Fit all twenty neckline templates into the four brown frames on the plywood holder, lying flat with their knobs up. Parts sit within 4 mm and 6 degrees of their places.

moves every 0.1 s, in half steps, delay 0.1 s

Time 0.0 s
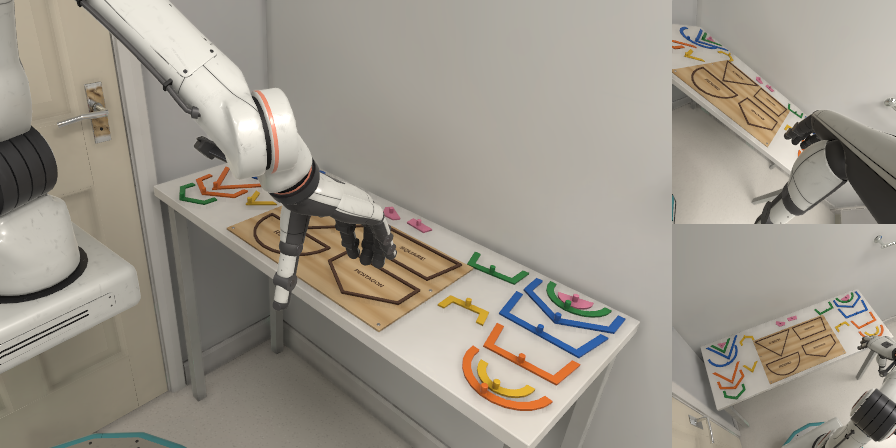C530 R501617422499600500566500575136t521485675i530648677m506649678r482650673l460647646e403498428

hold
Ri499500500m500497500
Ri497500500m500473498r500485502l500497502
Ri494500500m501438479r501441491l502469509
Ri493500499m502425446r502417458l509424494
Rm503449441r503434425l510416453
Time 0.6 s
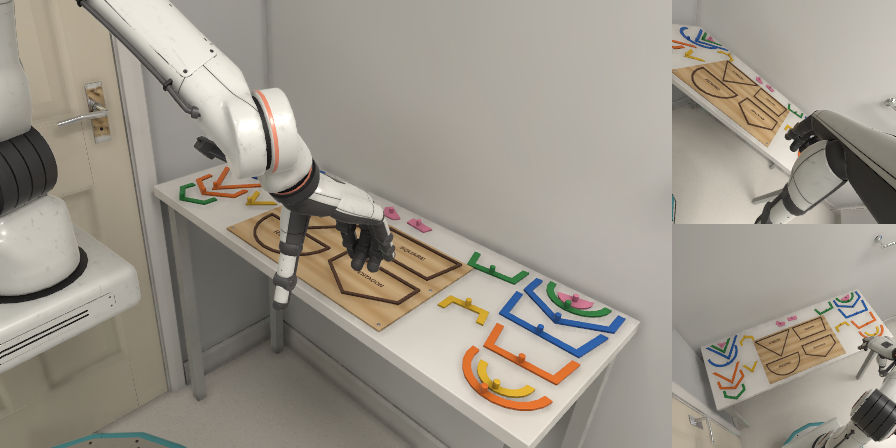C530 R501617422499600500566500575125t521485675i526649677m506613672r482622674l461636651e403498428

Rm502480460r501474440l505452435
Rr501495474l502489452
R499500502m500499491r501500497l500500484
Ri500501500r501500494l501501494
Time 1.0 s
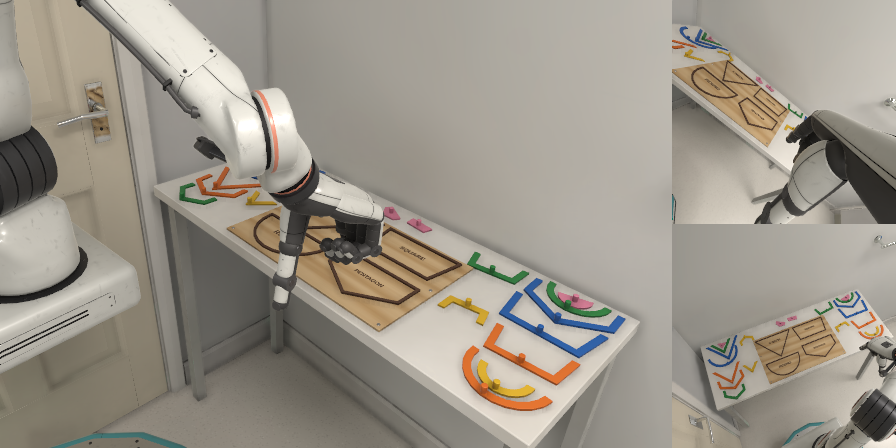C530 R501617422500600500566500575097t521484675i522643678m509562612r485557599l469555591e403498428

R496498511500498500500t500506501i500496500m500500496
R491498529500494500500t500511501i500490500
R487498555500490500500t500514501i500488500l500500499
R482498579500484500500t500513500i500489500
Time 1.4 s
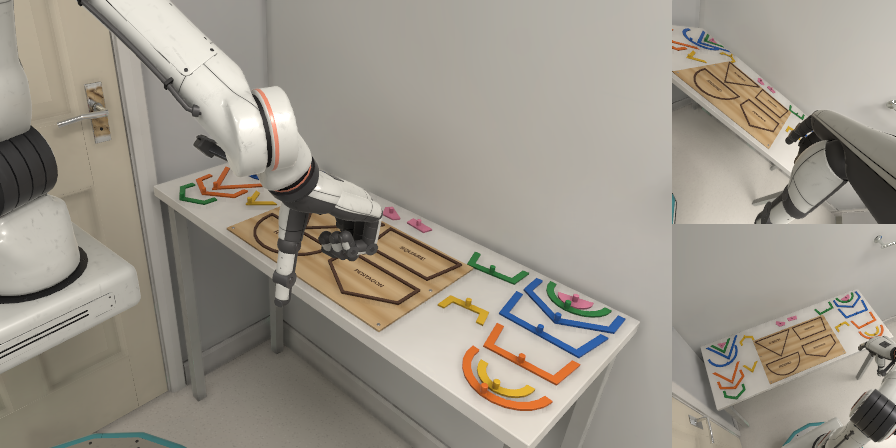C530 R500617425499600500564500577087t522491676i522637678m509562606r486557594l470556585e402497429

R475500598500480500500t500512500i500488500
R474500606500480500500t500512500i500489500
R474498608503480499500t500512500i500489500
R473498610503480499500t500511500i500489500
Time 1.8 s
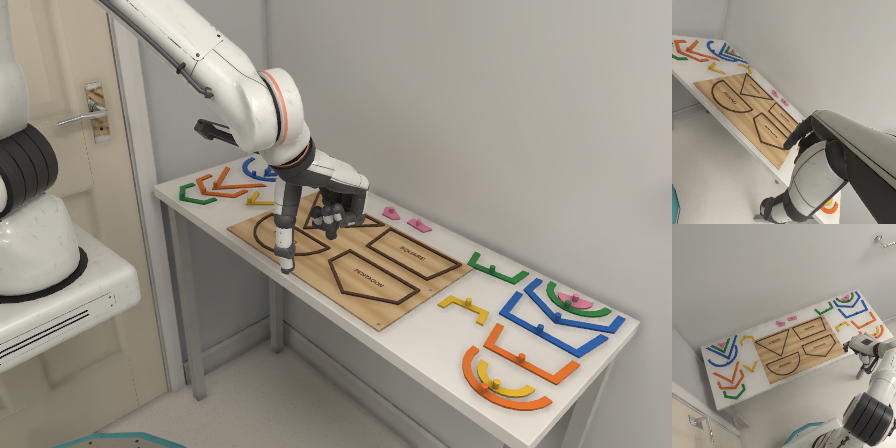C530 R496617444499600499553501585062t522508677i522621678m509562606r486557594l469556585e398497433

R474498608502480501500t500510500i500488500
R475498608502478501500t500510500i500488500
R474498606504478500500t500510500i500488500
R474500608504480500500t500510500i500488500
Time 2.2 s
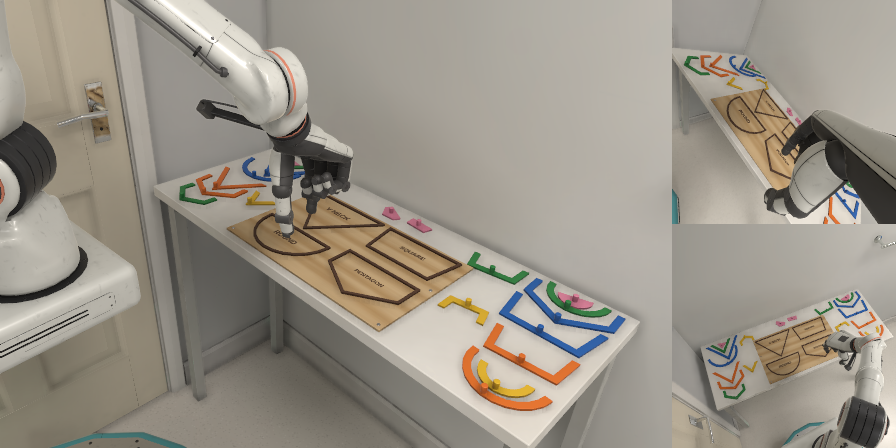C530 R490617468499600498539502592041t522522677i522606678m509562606r486557594l469556585e395496436

R474500606504480500500t500510500i500487500
R475498608504478500500t500510500i500488500
R475498610504478500500t500511500i500494500
R474498608504480501500t500511500i500496500
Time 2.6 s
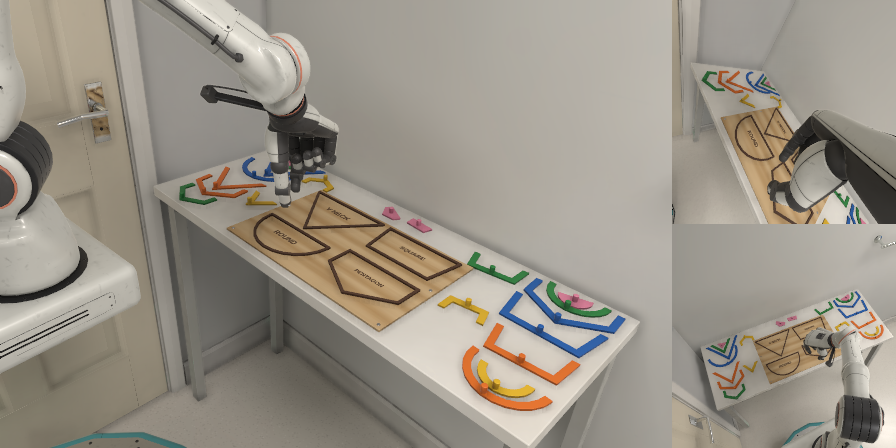C530 R485617492500600499523501597020t522534677i522590679m509562606r486557594l469556585e397496439

R474498608504480501500t500502499i500494498
R475498608504480500500t501512496i502484495m500500496r500500497l501500497
R475498608504480500500t500503500i500501500m500501500r500499500l501500500
R476498607504480500500t499500501i499506502m500500501r500500501
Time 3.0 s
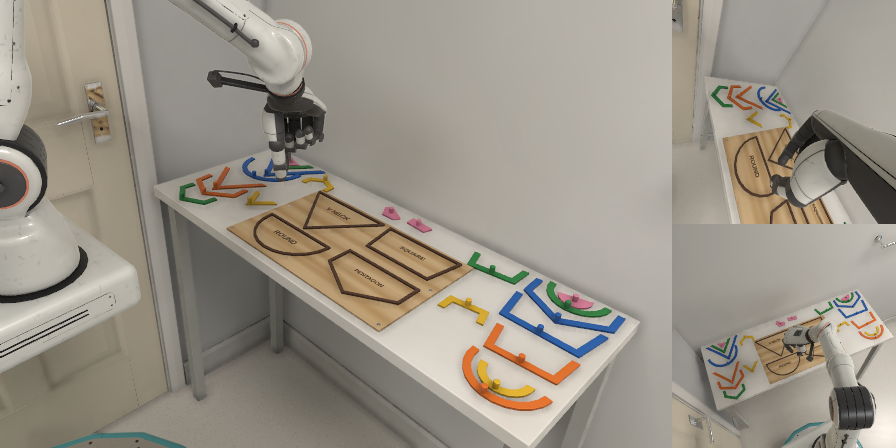C530 R479617515500600498508502600005t522545675i523580676m509562604r486557593l470556584e403498444

R476498607504480500500t499498502
R474500608504478500500t500506498i501493498m500500498r500501499l500500499
R474504608504478501500t500501500i500501500m500499500r500500501l500500501
R475508608502480501500m500500501r500500501l500500501
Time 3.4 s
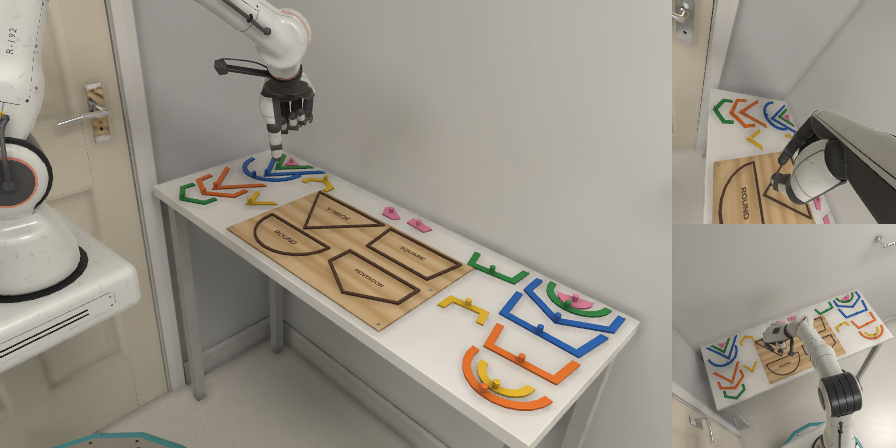C530 R473617539500600499491501600003t521548676i523583677m509562605r486557593l470556584e409501453

R475512608504480500500m500500501
R474516606504480500500
R476520602504480500500
R475524604504480501500
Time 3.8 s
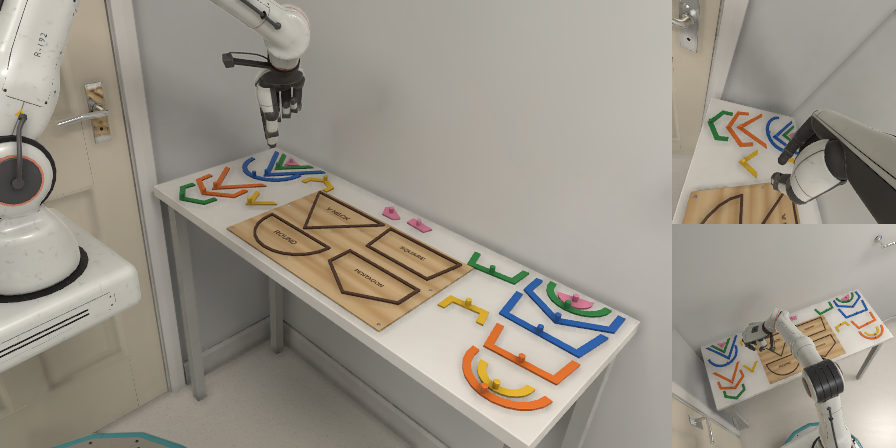C530 R468620562500600498476502597005t521547676i523585678m509562606r486557594l470556585e417507467

R476530602504480501500
R477536598504480500500
R480542597504480500500
R479550593504480500500
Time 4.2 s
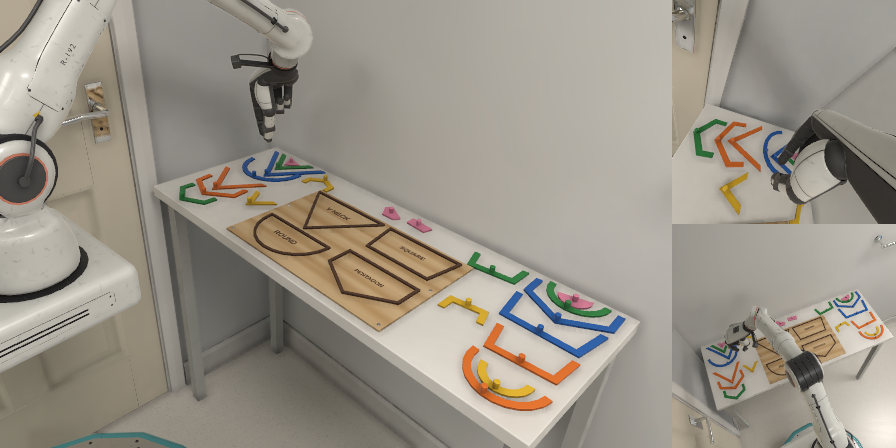C530 R462627585500600498460501592005t521547676i523585678m509562606r486557594l470556585e423518483

R481560587504480500500
R482572581504478500500
R486576563504480500500
R492572542503484499500
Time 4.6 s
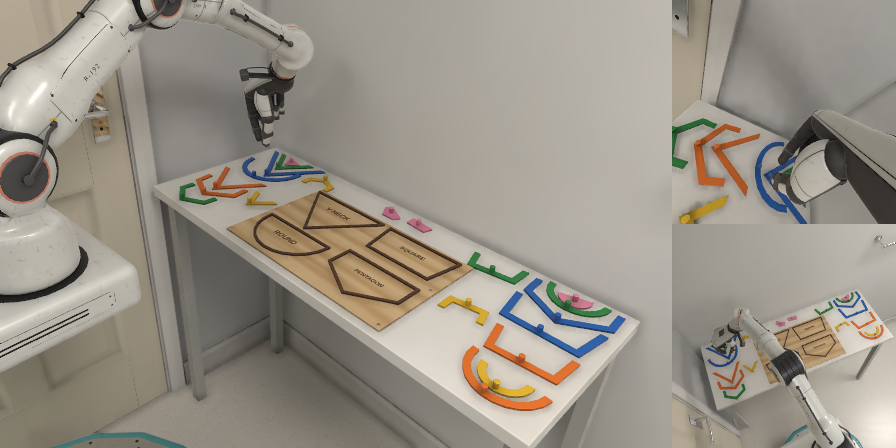C530 R457640604500600499446501584005t521547676i523585678m509562606r486557594l470556585e427537499

R498558523504488500500
R502542507504492501500
R504524500
R503510497
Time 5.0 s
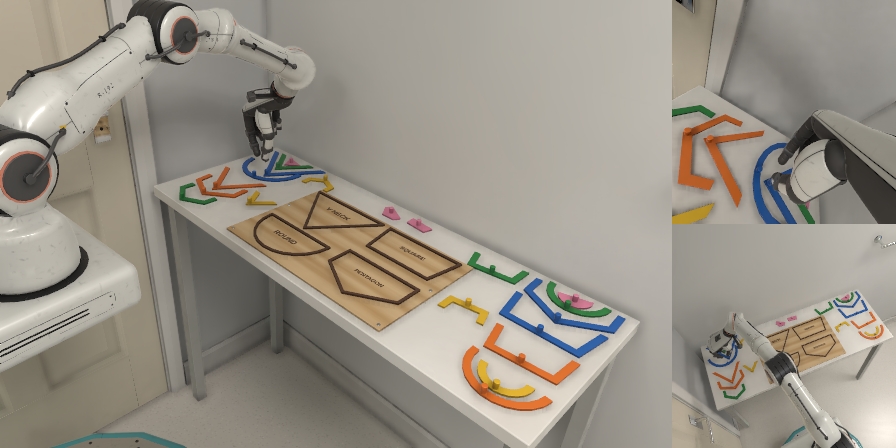C530 R456653611500600499438501578005t521547676i523585678m509562606r486557594l470556585e430552506

hold
hold
R501498498
hold
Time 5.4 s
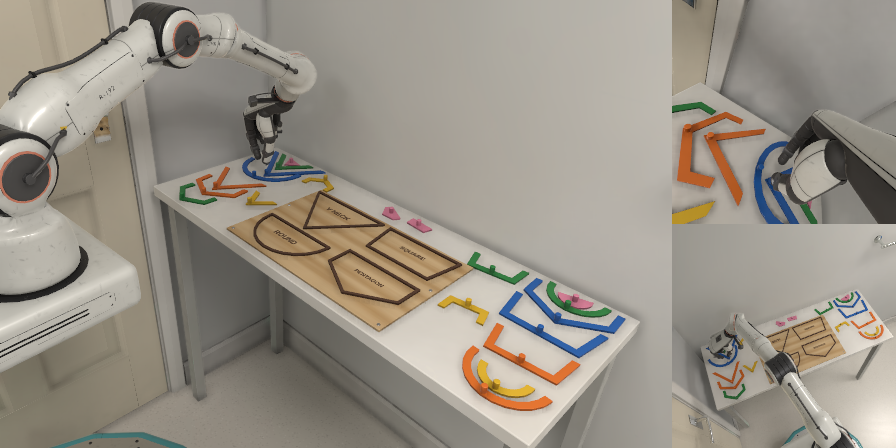C530 R456655611500600500438500578005t521547676i523585678m509562606r486557594l470556585e430552506

hold
hold
hold
R500494496
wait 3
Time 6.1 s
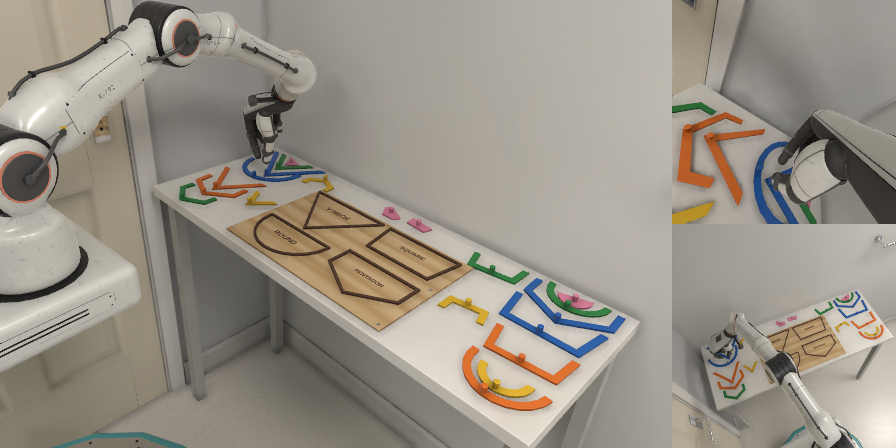C530 R456654611500600500438500578005t521547676i523585678m509562606r486557594l470556585e430552506

R513506494
R522514493
R517520494
R505520498
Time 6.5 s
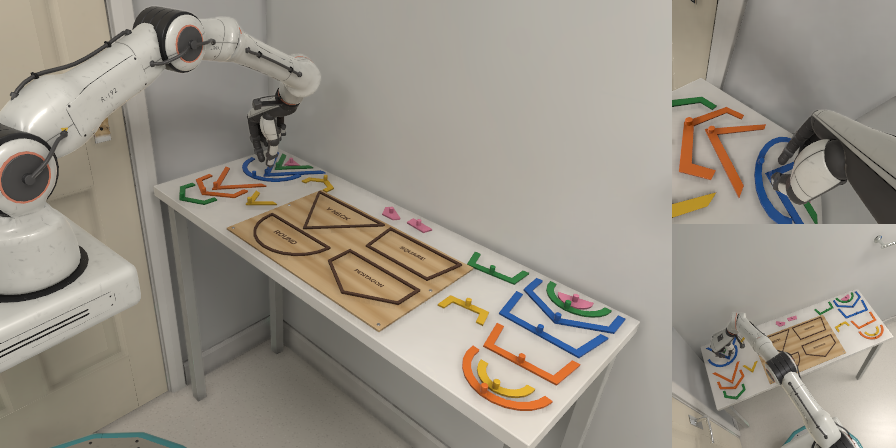C530 R459657610500600500438500578005t521547676i523585678m509562606r486557594l470556585e432554506

R499520497
R499520497
R499516497
R501512498
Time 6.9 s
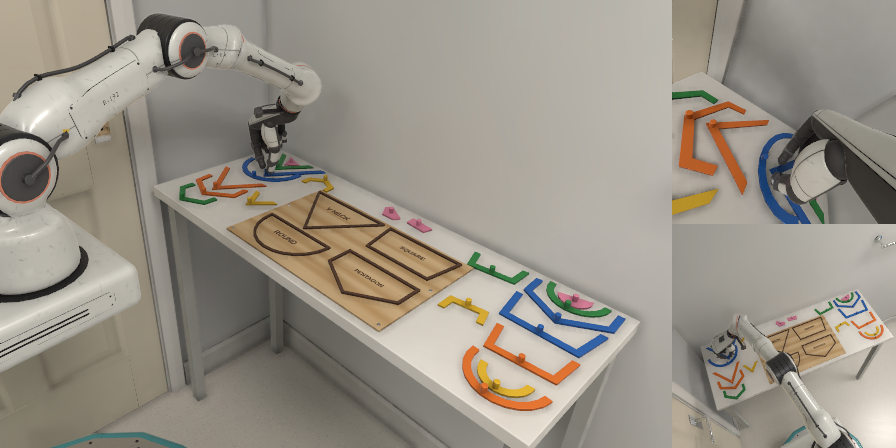C530 R459662610500600500438500578005t521547676i523585678m509562606r486557594l470556585e432557507

R501506498
hold
hold
hold
Rt500504500i500496500
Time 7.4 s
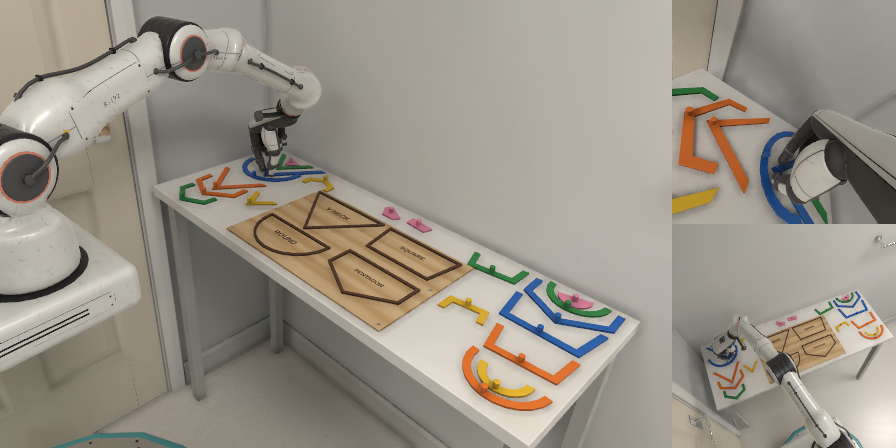C530 R459663610500600500438500578005t521547676i523585678m509562606r486557594l470556585e433559507

hold
Rt500504500i500496500
Rt500504500i500496500
Rt500504500i501496500
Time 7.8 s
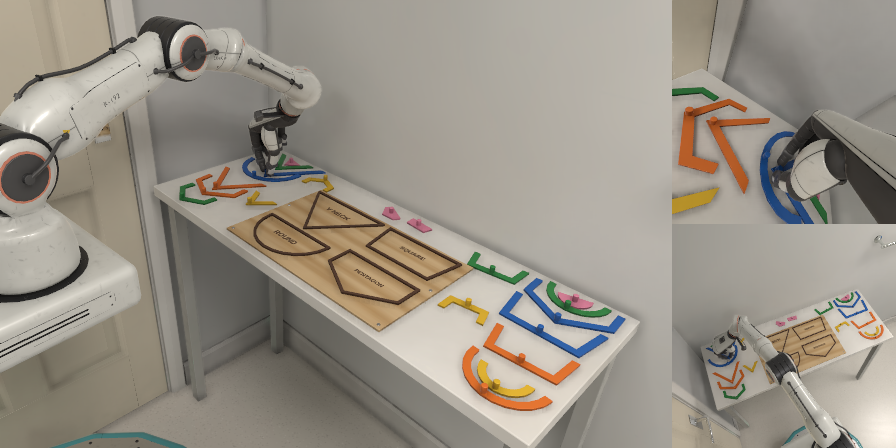C530 R459663610500600500438500578000t521551676i523581678m509562605r486557594l470556585e433558507

Rt500501499i500498499r500500499l500500499
Rt501505498i501495498m500500497r500500497l500500497
Rt501509497i501491497m500499495r500500496l501500496
R499490497m500500495r500500496l501501496
R499474497m500500495r500500496l501501496
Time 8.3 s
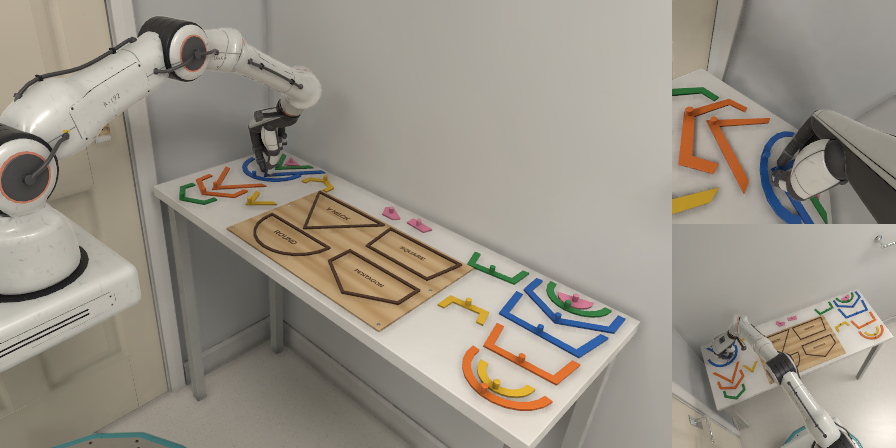C530 R459663610500600500438500578000t522552676i523580678m509562603r486557591l470556582e433558507

R505456487t500509497m500500496r500500496l501501496
R514444469503502499500m500500496r500501496l501501497
R525448445503502497500m500500496r500501496l500501497
R536462424503502497500t501509498m500500496r499501496l500501497
